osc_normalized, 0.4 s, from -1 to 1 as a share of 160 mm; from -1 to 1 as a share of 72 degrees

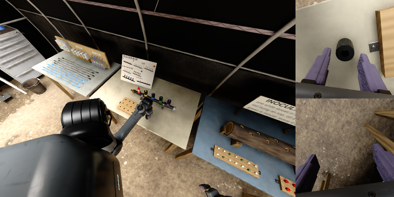R 469 -163 925, 0 0 -100, 0 100 0, 94. L 291 455 887, 0 0 -100, -35 94 0, 48. Base. Head 73 55. Camera 181 69 1720, 16 55 -82, 96 -29 0

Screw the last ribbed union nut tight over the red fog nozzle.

[0.000, 0.000, 0.000, 0.000, 0.000, 0.000, -1.00, -0.006, 0.004, -0.183, 0.000, 0.000, 0.000, -0.02, 0.000, 0.000, 0.000, 0.000, 0.000]
